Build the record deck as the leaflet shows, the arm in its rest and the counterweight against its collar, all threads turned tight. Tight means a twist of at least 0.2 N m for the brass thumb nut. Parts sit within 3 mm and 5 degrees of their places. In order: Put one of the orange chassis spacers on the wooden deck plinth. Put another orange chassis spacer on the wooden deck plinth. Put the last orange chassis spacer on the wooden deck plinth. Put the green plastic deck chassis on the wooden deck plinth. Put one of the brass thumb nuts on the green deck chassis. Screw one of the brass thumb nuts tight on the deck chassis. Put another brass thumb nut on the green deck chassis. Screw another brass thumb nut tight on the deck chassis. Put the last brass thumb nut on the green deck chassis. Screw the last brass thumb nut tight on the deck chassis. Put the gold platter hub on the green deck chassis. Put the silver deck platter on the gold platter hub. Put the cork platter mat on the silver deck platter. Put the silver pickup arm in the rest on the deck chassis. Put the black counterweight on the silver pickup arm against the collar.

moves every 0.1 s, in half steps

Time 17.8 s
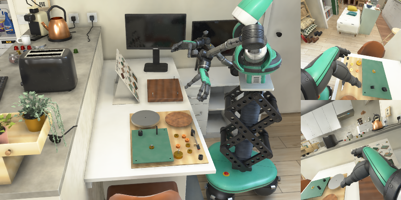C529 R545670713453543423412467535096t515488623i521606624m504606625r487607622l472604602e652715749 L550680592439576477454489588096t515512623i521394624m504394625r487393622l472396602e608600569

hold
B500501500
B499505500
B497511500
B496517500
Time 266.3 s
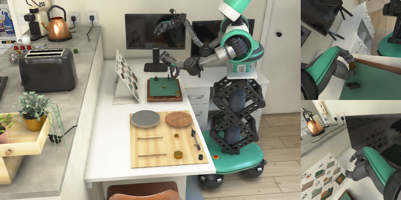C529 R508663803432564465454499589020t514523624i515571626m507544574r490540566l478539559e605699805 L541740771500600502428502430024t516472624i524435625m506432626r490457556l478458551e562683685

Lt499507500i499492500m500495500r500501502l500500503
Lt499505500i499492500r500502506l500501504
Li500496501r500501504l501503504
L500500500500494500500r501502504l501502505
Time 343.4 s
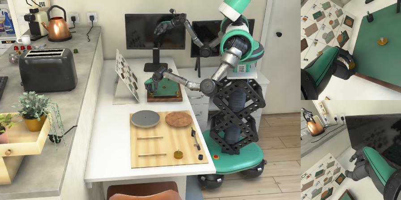C529 R508663803432564465454499589020t514523624i515571626m507544574r490540566l478539559e605699805 L497740707499600500557500418018t515469624i523437625m505436625r490457556l478458551e580699642

L500500500502588499500
L500498500500588500500
L500498500500584500500
L500498500502562499500t501475490
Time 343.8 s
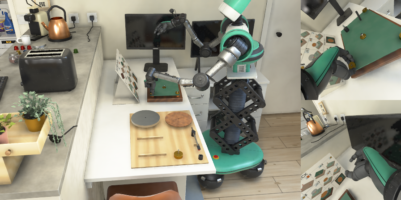C529 R508663803432565465454499589020t514523624i515571626m507544574r490540566l478539559e605699805 L497740707499600500498500400018t516469623i524436625m505436625r490457556l478458551e569691649

L501498502502540499500
L501498502500528500500
L501498502499522498500t500479492i498510496m500511495
L501498502499514498500t499484495i499507498m501508497
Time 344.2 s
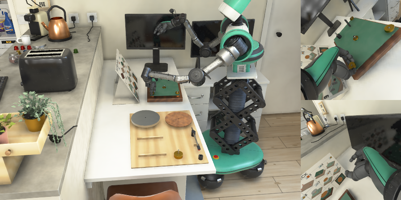C529 R508663803432565465454499589020t514523624i515571626m507544574r490540566l478539559e605699805 L497740707500600501474501403018t516469623i523436625m505436625r490457556l478458551e564687655

Lt499483495i499508498
hold
Lt500479493i499509497m500510496
Lt501483495i499507498m500508497
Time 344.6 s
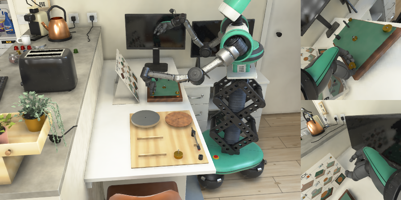C529 R508663803432564465454499589020t514523624i515571626m507544574r490540566l478539559e605699805 L497740707500600501472501404019t515470624i524437625m506436625r490457556l478458551e563687656

Lt500494498i499502499m500503499
Lt500501500i500499500m500499500
Lt500501500i500498500
Lt500502500i500498500m500498500
L502500499t500502500i500497500m500498500
Lt500506500i500494500m500494500r500501501l500501501
Lm500494500r500501502
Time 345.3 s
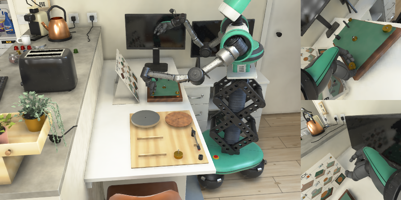C529 R508663803432564465454499589020t514523624i515571626m507544574r490540566l478539559e605699805 L497740707500600501472501404027t515474624i524432625m507432625r490457556l478458551e563687656

Lr500502506l501502505
Li500498501r500501505l501501504
L500500500500494500500l501501506
L500500500500462500500r500502503
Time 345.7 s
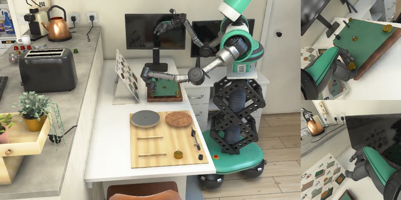C529 R508663803432564465454499589020t514523624i515571626m507544574r490540566l478539559e605699805 L497740707501600501473501404036t515478624i524428626m507428625r490459561l478460556e564687655

L499500498500426500500r500501503l500501504
L501500497500408500500r500501503l500500502
L502500499501404502500
L500500500501404502500r500500502
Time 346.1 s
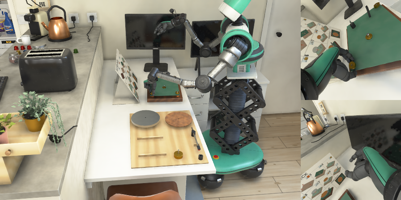C529 R508663803432564465454499589020t514523624i515571626m507544574r490540566l478539559e605699805 L497740707500600501533501406036t515479624i524428626m507428625r490461565l478461559e575695644

L501500502500406500500r500499501
L501500502500406500500r500499501
L500500500498404501500
L500500500498404501500
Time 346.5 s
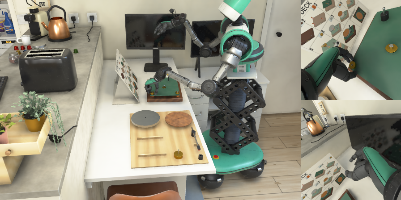C529 R508663803432564465454499589020t514523624i515571626m507544574r490540566l478539559e605699805 L497740707500600501581501441036t515479624i524428626m507428625r490460566l478461559e583702642

L501500502498404501500
L501500502498404501500
L501500502498412501500
L500498500497444499500
